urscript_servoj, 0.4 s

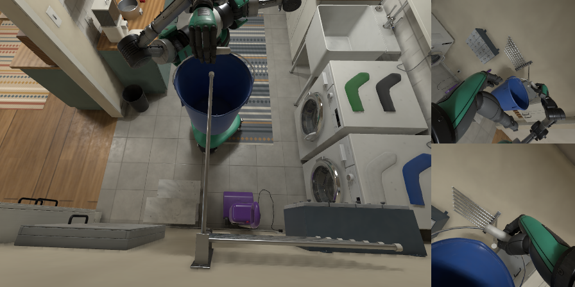R joints 155 50 -98 102 59 -109 63, 393 -324 1650, 50 -41 -77, 58 -50 64, 0, tips 15 43 124, 21 53 125, 4 52 124, -12 49 122, -28 52 109. L joints 96 46 -23 98 -69 84 -76, 319 92 1686, -21 -97 -12, -94 17 29, 96, tips 15 12 123, 21 -106 124, 4 -106 125, -13 -107 122, -28 -104 102. Torso joints 436. Camera 737 -615 2107, -28 23 -93, 68 73 -2
servoj([2.7075, 0.8647, -1.7098, 1.7883, 1.0223, -1.9024, 1.1040]) # right
rq_move(255) # right
set_thumb([0.015, 0.043, 0.124]) # right
set_index([0.021, 0.053, 0.125]) # right
set_middle([0.004, 0.052, 0.124]) # right
set_ring([-0.012, 0.049, 0.122]) # right
set_little([-0.028, 0.052, 0.109]) # right
servoj([1.6696, 0.7954, -0.3933, 1.7084, -1.2048, 1.4637, -1.3185]) # left
rq_move(0) # left
set_thumb([0.015, 0.012, 0.123]) # left
set_index([0.021, -0.106, 0.124]) # left
set_middle([0.004, -0.106, 0.125]) # left
set_ring([-0.013, -0.107, 0.122]) # left
set_little([-0.028, -0.104, 0.102]) # left
set_torso([0.436])

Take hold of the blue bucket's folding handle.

servoj([2.6676, 0.8547, -1.7745, 1.6381, 0.9137, -1.8191, 1.0451]) # right
set_thumb([0.017, 0.054, 0.120]) # right
set_index([0.020, 0.046, 0.122]) # right
set_middle([0.004, 0.053, 0.124]) # right
set_little([-0.028, 0.051, 0.109]) # right
servoj([1.6671, 0.7964, -0.3924, 1.7102, -1.2044, 1.4629, -1.3189]) # left
